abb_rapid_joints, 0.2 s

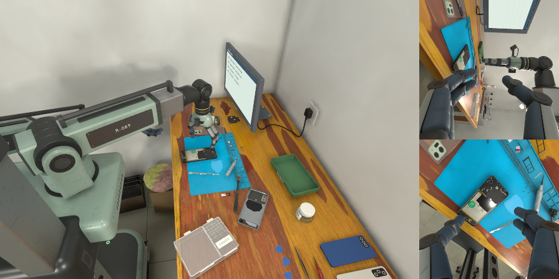R joints 60 88 72 0 -89 70, 297 -595 111, 0 0 -100, -64 -77 0, 87, tips 0 -53 145, 12 51 147, -12 51 147. L joints -38 68 182 93 -73 68, 397 -405 132, -37 -93 -6, -3 -6 100, 46, tips 0 32 145, 12 -31 147, -12 -31 147. Torso joints 610. Camera -467 -507 796, 74 -11 -67, -15 -99 0
T_ROB_R: MoveAbsJ [59.8,88.4,71.5,0.0,-88.6,69.8], vmax, fine, tool0;
T_ROB_R: g_MoveTo 87.3;
T_ROB_R: Set_thumb [0.0,-53.0,145.2];
T_ROB_R: Set_index [11.5,51.4,146.7];
T_ROB_R: Set_middle [-11.5,51.4,146.7];
T_ROB_L: MoveAbsJ [-38.5,68.4,182.2,92.9,-73.3,68.2], vmax, fine, tool0;
T_ROB_L: g_MoveTo 45.8;
T_ROB_L: Set_thumb [0.0,31.9,145.1];
T_ROB_L: Set_index [11.5,-31.0,146.8];
T_ROB_L: Set_middle [-11.5,-31.0,146.8];
Set_torso [609.9];

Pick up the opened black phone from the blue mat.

T_ROB_R: MoveAbsJ [58.0,85.0,68.9,0.1,-85.1,102.5], vmax, fine, tool0;
T_ROB_R: g_MoveTo 87.7;
T_ROB_R: Set_thumb [0.0,-53.1,145.1];
T_ROB_R: Set_index [11.5,51.8,146.7];
T_ROB_R: Set_middle [-11.5,51.8,146.7];
T_ROB_L: MoveAbsJ [-39.4,66.9,179.4,97.8,-72.1,65.8], vmax, fine, tool0;
T_ROB_L: g_MoveTo 45.2;
T_ROB_L: Set_thumb [0.0,31.8,145.2];
T_ROB_L: Set_index [11.5,-30.6,146.1];
T_ROB_L: Set_middle [-11.5,-30.6,146.1];
